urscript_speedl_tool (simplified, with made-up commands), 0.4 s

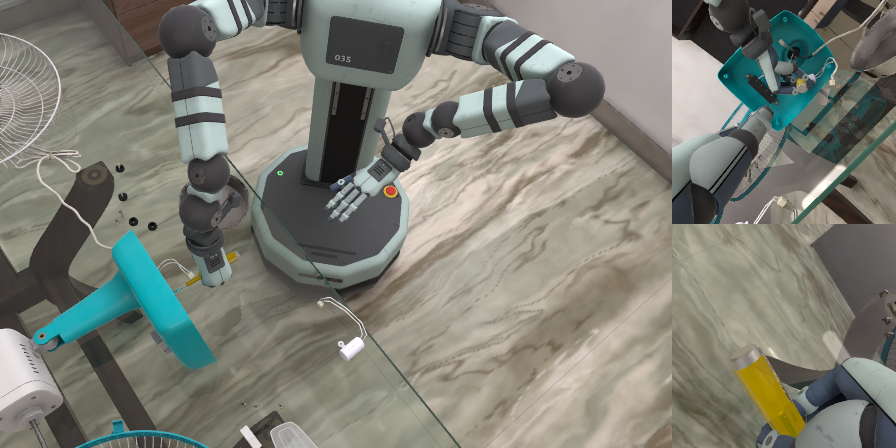R -136 1077 513, -34 90 29, 52 43 -74, 0, tips 14 36 103, 15 42 104, 5 39 52, -9 36 47. L 148 1032 659, -21 96 -20, 69 29 66, 24, tips 47 -87 62, 23 -122 80, 4 -126 89, -15 -121 82. Camera 1133, 9 86 51, 99 -11 0

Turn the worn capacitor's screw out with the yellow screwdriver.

right: speedl(in_tool([-0.001, 0.008, -0.003, -0.72, 0.05, 0.12]), a=5)
right: rq_move(255)
right: set_thumb([0.000, 0.000, 0.000])
right: set_index([0.000, 0.000, 0.000])
right: set_middle([0.000, 0.000, 0.000])
right: set_ring([0.000, 0.000, 0.000])
left: speedl(in_tool([0.001, -0.001, 0.000, 0.00, 0.00, 0.00]), a=5)
left: rq_move(178)
left: set_thumb([0.000, 0.000, 0.000])
left: set_index([0.000, 0.000, 0.000])
left: set_middle([0.000, 0.000, 0.000])
left: set_ring([0.000, 0.000, 0.000])
